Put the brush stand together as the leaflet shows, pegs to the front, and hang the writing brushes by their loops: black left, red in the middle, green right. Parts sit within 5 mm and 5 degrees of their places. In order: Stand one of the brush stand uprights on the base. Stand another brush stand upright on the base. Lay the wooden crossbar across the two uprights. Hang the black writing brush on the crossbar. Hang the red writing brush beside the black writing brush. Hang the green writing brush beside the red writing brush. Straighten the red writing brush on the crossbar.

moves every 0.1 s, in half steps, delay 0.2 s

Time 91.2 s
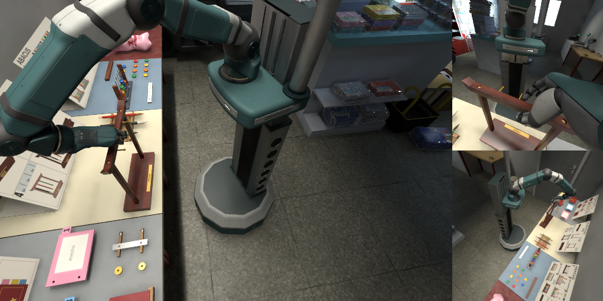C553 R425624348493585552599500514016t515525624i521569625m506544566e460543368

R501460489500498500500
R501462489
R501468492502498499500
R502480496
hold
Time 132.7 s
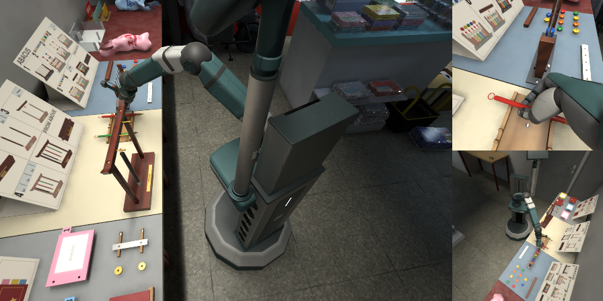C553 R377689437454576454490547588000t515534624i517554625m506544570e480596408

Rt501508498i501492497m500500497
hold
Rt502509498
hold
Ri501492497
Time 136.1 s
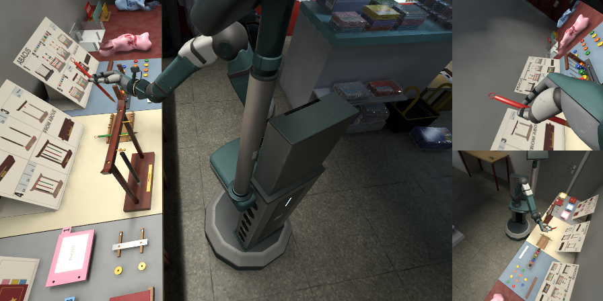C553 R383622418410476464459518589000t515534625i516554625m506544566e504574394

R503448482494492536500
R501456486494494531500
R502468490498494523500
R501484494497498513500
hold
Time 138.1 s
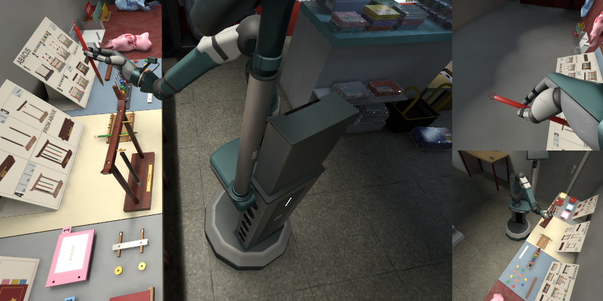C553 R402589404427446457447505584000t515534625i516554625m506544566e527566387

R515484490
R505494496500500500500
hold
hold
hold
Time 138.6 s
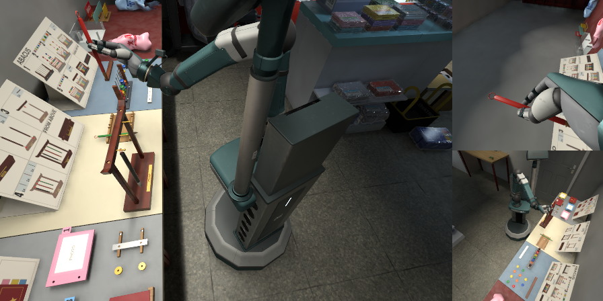C553 R408584401428447456446504584000t515534625i516554625m506544566e533566386

B493500500
B480500500
B465500499
B452500500
B443500500
B438500500
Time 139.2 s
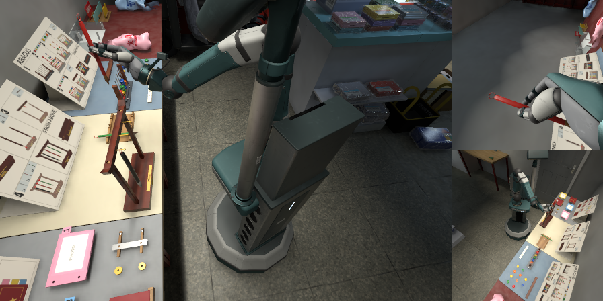C553 R412584393428447456446504584000t515534625i516554625m506544566e539566376

B437500499
B439500499
B446500499
B456500500
R497500503500500500500 B469500500
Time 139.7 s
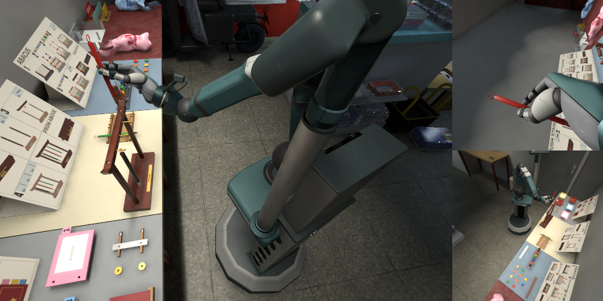C553 R429584367428447456446504584000t515534625i516554625m506544566e555566349

B484500500
R498502501
hold
R500500500
hold
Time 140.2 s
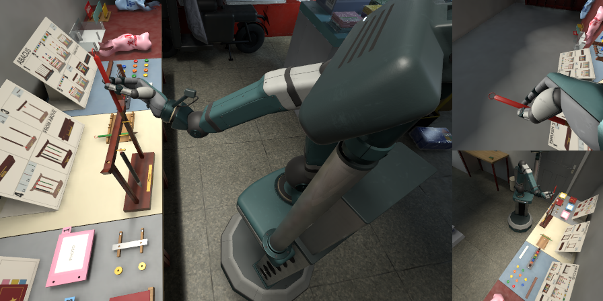C553 R434584358427447456446504584000t515534625i516554625m506544566e560566342

hold
R517518499
R535538495
R549564493
R552586493
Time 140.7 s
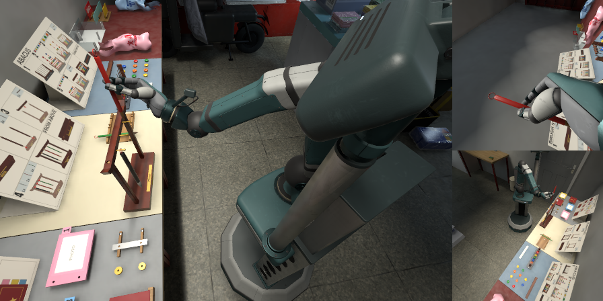C553 R436586357428447456446504584000t515534625i516554625m506544566e560566342

R542602494
R526610494
R509614495
R496616498
R484616500
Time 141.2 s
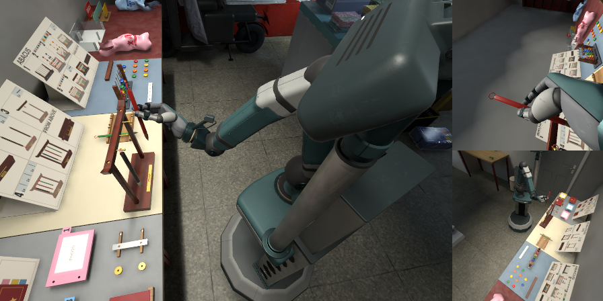C553 R446610356427447456446504584000t515534625i516554625m506544566e547568345

R477614501
R472608500
R470598499500498500500
R463572497
R463542497500498497500
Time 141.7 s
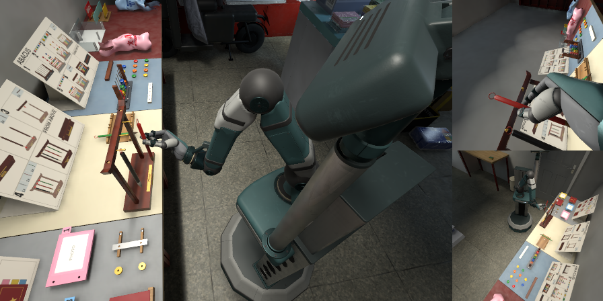C553 R442638356428447456446504584000t515534625i516554625m506544566e515584350

R476518496
hold
R500500500500500500500
hold
hold
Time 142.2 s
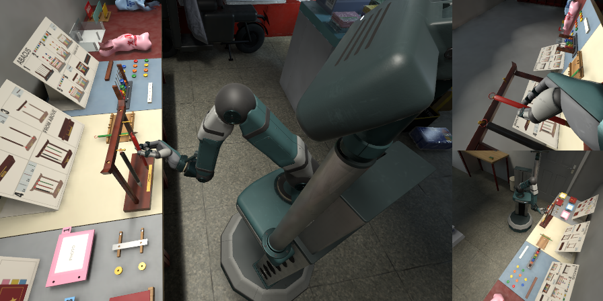C553 R436647355428448455445505583000t515534625i516554625m506544566e509589350

hold
R494498499
R490498498
R487498497501500502500
R489500499
R489500499
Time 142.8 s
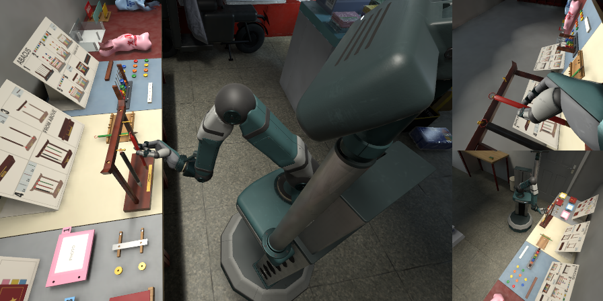C553 R434646355428447455445504583000t515534625i516554625m506544566e509590350

R489500499
R487500497500498500500
R487500497
R489502499
R492506499
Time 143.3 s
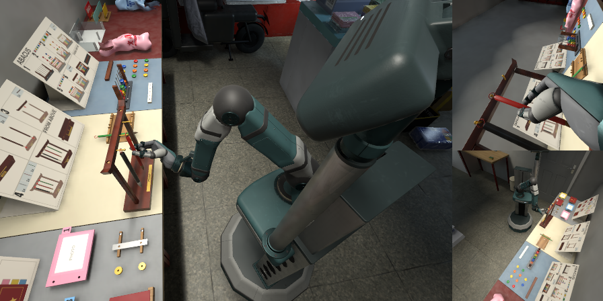C553 R431646355429447454444504583000t515534625i516554625m506544566e508591350

R494506499
R497504500
hold
hold
hold
Rt500492500i499505501
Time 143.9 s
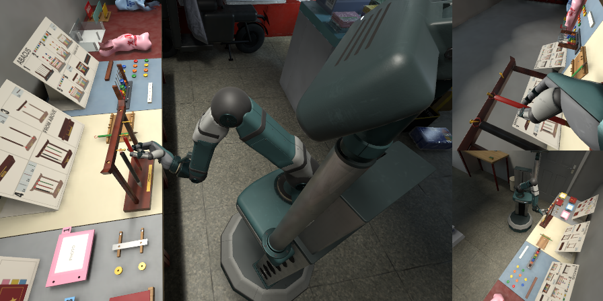C553 R429647354429447454444504583000t515534625i516554625m506544566e507592350

Rt501492500
Rt501492499
Ri500505500
Rt499500500i502505500
Ri502505500
Rt499502500i502505500
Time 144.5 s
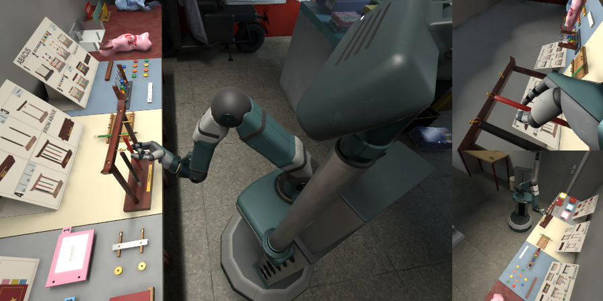C553 R429647354429447454444504583012t516525624i516560626m506544566e507592350

Rt500502500i503505500
Ri503503500
Ri502500499
hold
hold
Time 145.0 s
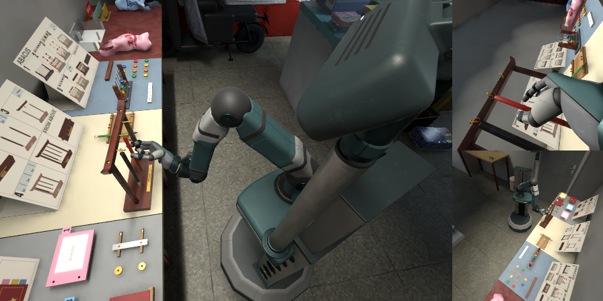C553 R429647354429447454444504583012t515528624i521566625m506544566e507592350

R511500507500502500500
R523500515500504500500
R532498520500506500500
R535498523500506500500
R534498522500506500500
R528500518
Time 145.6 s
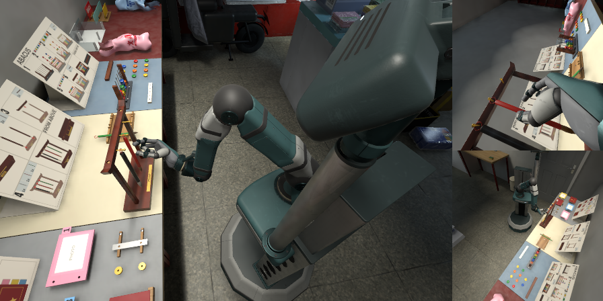C553 R435647358427448456447504585012t515528624i521566625m506544566e509590352

R516500510498502501500
R507500505
hold
hold
R501502507502504493500t500501500i496501500m500500508
